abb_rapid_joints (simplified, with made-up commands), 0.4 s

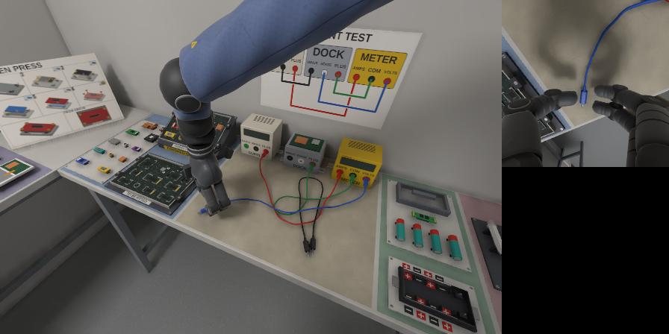R joints 127 -17 -108 108 -51 25 -24, 446 342 35, 0 0 -100, -47 -88 0, 24, tips 0 -24 158, 15 23 160, -15 23 160. Torso joints 565. Camera 130 40 529, 67 36 -65, 47 -88 0
MoveAbsJ [126.7,-17.3,-108.4,107.6,-50.7,24.6,-24.0], v10, fine, tool0;
g_MoveTo 24.1;
Set_thumb [0.0,-23.8,158.2];
Set_index [15.2,22.8,160.2];
Set_middle [-15.2,22.7,160.4];
Set_torso [564.6];

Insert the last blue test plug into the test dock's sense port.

MoveAbsJ [124.4,-18.3,-109.5,107.5,-50.7,22.3,-21.0], v80, fine, tool0;
g_MoveTo 24.0;
Set_thumb [0.0,-23.7,158.3];
Set_index [15.2,23.2,159.9];
Set_middle [-15.2,23.4,160.1];
